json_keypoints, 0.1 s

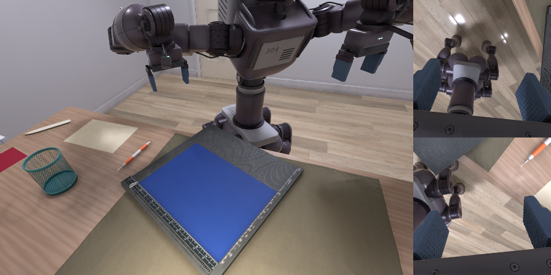R 323 -487 220, 1 0 -100, 4 -100 0, 94. L 585 -34 254, 0 0 -100, 0 -100 0, 94. Camera 949 -585 491, -74 24 -63, 36 93 -7
{"right": {"points": [322.4, -487.4, 340.3, 321.3, -430.1, 220.5, 325.4, -544.0, 220.1]}, "left": {"points": [584.8, -33.9, 373.7, 584.7, -90.9, 253.7, 584.8, 23.1, 253.7]}}

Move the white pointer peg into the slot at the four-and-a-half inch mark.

{"right": {"points": [329.1, -496.3, 336.2, 325.7, -438.4, 216.7, 338.8, -551.7, 215.9]}, "left": {"points": [584.7, -33.7, 373.8, 584.6, -90.7, 253.8, 584.7, 23.3, 253.7]}}
